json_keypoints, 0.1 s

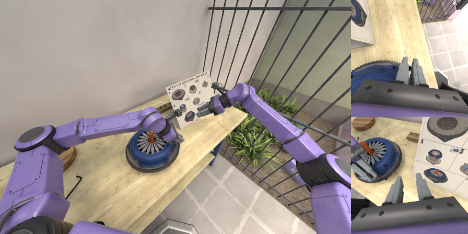R 615 -21 1029, 5 77 -64, 100 -6 0, 32. L 475 58 963, 29 -49 -82, -86 -51 0, 11. Base. Camera 132 16 1427, 72 14 -68, 19 -98 0
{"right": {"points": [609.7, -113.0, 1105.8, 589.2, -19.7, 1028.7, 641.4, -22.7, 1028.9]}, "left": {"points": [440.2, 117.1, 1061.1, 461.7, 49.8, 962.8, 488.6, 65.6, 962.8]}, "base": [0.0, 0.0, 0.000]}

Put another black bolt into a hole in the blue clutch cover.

{"right": {"points": [609.7, -113.2, 1105.6, 589.2, -19.9, 1028.5, 641.4, -22.9, 1028.7]}, "left": {"points": [464.1, 134.2, 1056.3, 490.4, 69.8, 958.1, 507.7, 80.0, 958.1]}, "base": [0.2, 0.0, 0.000]}
